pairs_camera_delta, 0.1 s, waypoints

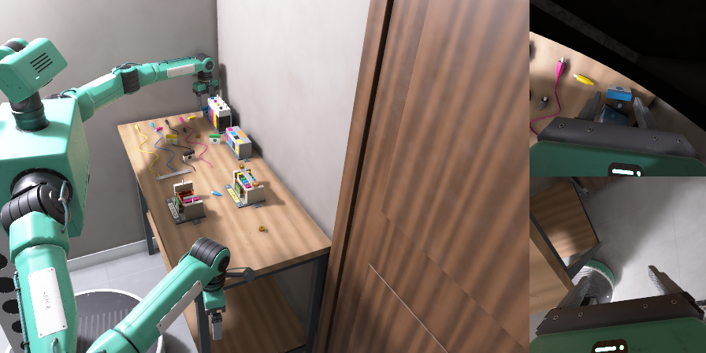R -131 352 1116, -3 82 57, 26 56 -79, 110. L -274 -332 2060, -4 82 58, 73 -37 57, 61. Base. Camera 961, 3 -82 -57

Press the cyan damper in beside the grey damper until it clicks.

R: position x=+0 y=+1 z=+0 rotation rx=+0.0 ry=+0.0 rz=+0.0 | L: position x=-1 y=+9 z=+7 rotation rx=+0.0 ry=+0.6 rz=+0.0 | base forward=+0 left=-1 turn_left=+0.0
